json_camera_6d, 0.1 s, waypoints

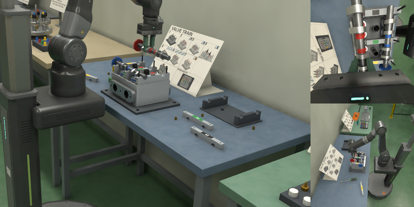R -32 -251 1941, -7 93 35, -82 14 -55, 22. Base. Camera 695, 5 -93 -36
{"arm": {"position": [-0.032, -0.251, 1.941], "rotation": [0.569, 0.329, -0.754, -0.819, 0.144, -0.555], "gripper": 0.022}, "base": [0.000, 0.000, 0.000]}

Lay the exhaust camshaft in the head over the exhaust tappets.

{"arm": {"position": [-0.054, -0.210, 1.965], "rotation": [0.570, 0.325, -0.755, -0.819, 0.142, -0.556], "gripper": 0.000}, "base": [0.000, 0.000, 0.000]}
